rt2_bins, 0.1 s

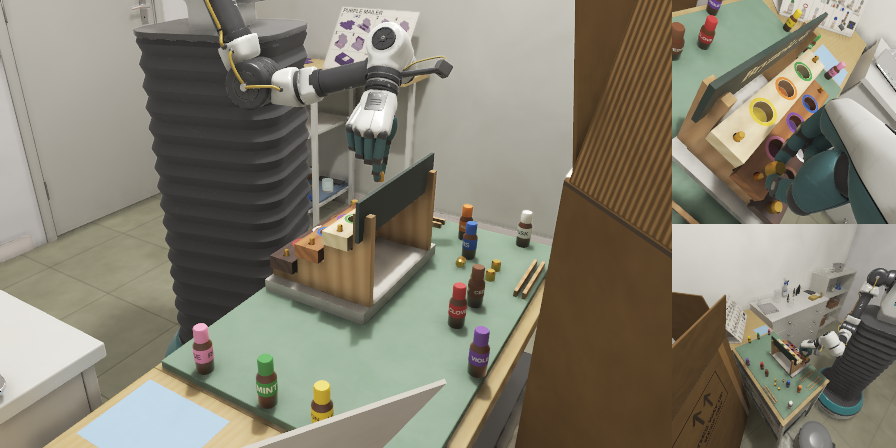R 437 -351 157, 0 0 -100, -3 -100 0, 3, tips 15 35 124, 16 60 125, 7 45 63, -10 43 56, -22 42 51. Base. Camera 648 -1280 513, -27 86 -43, 95 30 0

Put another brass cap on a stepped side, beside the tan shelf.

0 128 129 122 128 128 128 255 128 128 128 128 128 128 128 128 128 128 128 128 128 128 128 128 128 128
